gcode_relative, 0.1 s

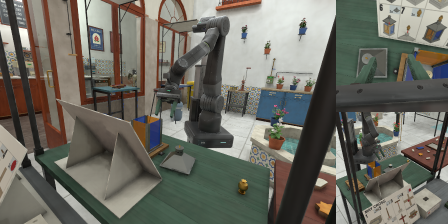R 337 -327 1004, 60 -27 -76, -40 -92 1, 60. Camera 997 -379 1192, -96 10 -26, 9 99 4

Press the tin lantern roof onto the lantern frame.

G91 G1 X11.2 Y15.2 Z-7.8 A0.4 B0.5 C5.3 S60.4
